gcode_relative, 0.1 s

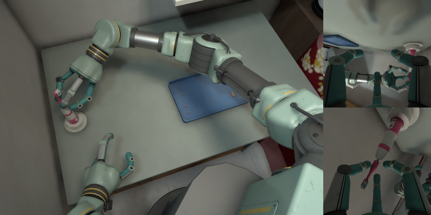R 616 -110 975, 9 91 -40, -100 9 -1, 34, tips 0 -25 146, 21 12 146, -22 12 146. L 430 -73 928, 33 -76 -56, 55 64 -54, 74, tips 0 45 146, 39 -23 147, -39 -22 147. Camera 238 26 1616, 19 -38 -91, -86 -52 4

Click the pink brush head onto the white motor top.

T1 G91 G1 X-0.2 Y0.4 Z1.5 A-4.2 B0.6 C0.0 S33.9
T2 G91 G1 X0.0 Y0.0 Z0.0 A0.0 B0.0 C0.0 S74.6
